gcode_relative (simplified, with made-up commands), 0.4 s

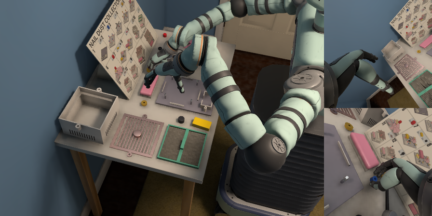R 606 -83 16, 0 0 -100, 91 40 0, 20, tips 13 24 104, 20 57 105, 5 57 105. L 468 309 377, 0 0 -100, -100 0 0, 81, tips 13 10 103, 18 -89 104, 3 -90 105. Base. Camera 287 992 1166, 17 -60 -78, -96 -28 1

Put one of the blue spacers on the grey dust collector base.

T1 G91 G1 X0.1 Y0.3 Z-0.8 A0.0 B0.0 C0.0 S14.3
T1 M100 (thumb) -0.2 4.0 -0.7
T1 M100 (index) -0.7 -2.6 0.0
T1 M100 (middle) 0.0 -3.5 0.2
